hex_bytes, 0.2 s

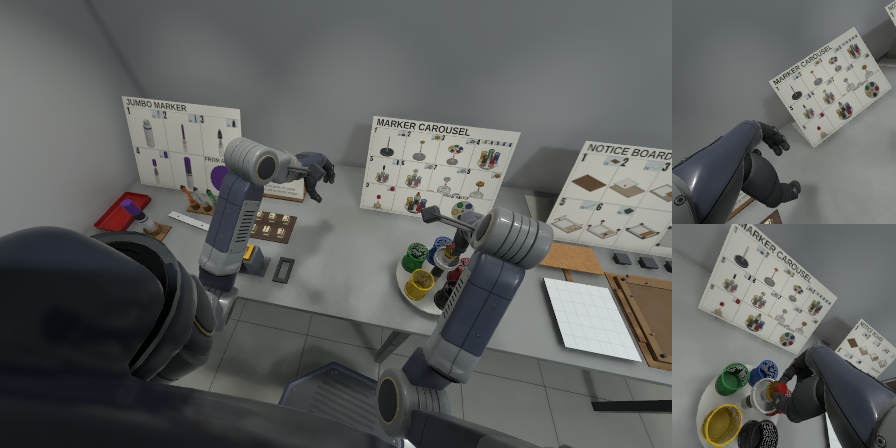R 268 482 290, 1 100 1, 44 -1 90, 4, tips 15 34 123, 16 61 125, 7 45 63, -10 42 56, -22 42 51. L -32 454 447, 26 96 7, -38 17 -91, 46, tips 15 -16 124, 23 -78 125, 6 -78 125, -10 -40 66, -21 -39 60. Base. Camera 681, 0 81 59, 100 0 0

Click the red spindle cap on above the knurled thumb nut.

7FC7FA7B1800800800FFF8008008008008008008008008008008008008008008007FE7FC80380080080083D800800800800800800800800800800800800800800800800800800
